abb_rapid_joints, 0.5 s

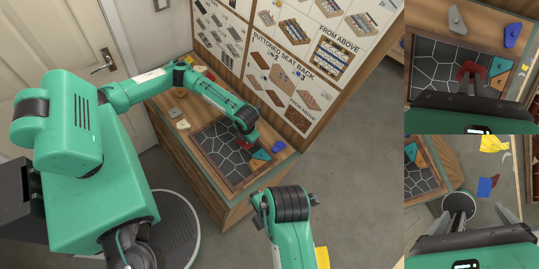R joints 93 66 -69 132 -73 106 -112, 403 -288 297, 0 0 -100, 0 -100 0, 110. L joints 72 23 -79 100 63 -96 87, 585 44 95, 17 4 -98, 23 -97 0, 12. Torso joints 662. Base. Camera 215 -320 965, 21 47 -86, 90 -44 -2
T_ROB_R: MoveAbsJ [92.9,66.1,-69.5,131.6,-73.3,106.3,-111.9], vmax, fine, tool0;
T_ROB_R: g_MoveTo 110.0;
T_ROB_L: MoveAbsJ [71.5,22.7,-78.7,99.8,63.4,-96.0,86.6], vmax, fine, tool0;
T_ROB_L: g_MoveTo 12.2;
Set_torso [661.6];
Set_base [0.0,0.0,0.0];

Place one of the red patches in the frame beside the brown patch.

T_ROB_R: MoveAbsJ [93.0,65.9,-69.5,131.5,-73.3,106.3,-111.8], vmax, fine, tool0;
T_ROB_L: MoveAbsJ [70.3,11.5,-81.5,100.3,61.2,-98.5,95.6], vmax, fine, tool0;
T_ROB_L: g_MoveTo 0.0;
Set_base [0.1,0.0,0.0];
